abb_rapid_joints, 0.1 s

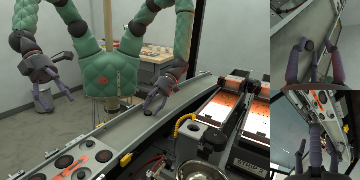R joints 8 17 50 60 60 28 -16, 716 -132 135, 61 55 -58, -43 -39 -82, 75. L joints 23 29 32 94 80 35 115, 566 160 -3, 46 -66 -60, 34 -49 80, 56. Torso joints 344. Camera 1196 27 369, -91 11 -41, 12 99 1
T_ROB_R: MoveAbsJ [8.2,17.3,50.4,60.1,59.8,27.6,-16.3], vmax, fine, tool0;
T_ROB_R: g_MoveTo 75.1;
T_ROB_L: MoveAbsJ [22.6,29.1,31.6,93.7,79.7,34.8,114.6], vmax, fine, tool0;
T_ROB_L: g_MoveTo 56.5;
Set_torso [343.7];

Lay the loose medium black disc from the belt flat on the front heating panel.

T_ROB_L: MoveAbsJ [22.7,29.1,31.5,93.7,79.4,34.8,114.9], vmax, fine, tool0;
T_ROB_L: g_MoveTo 36.4;
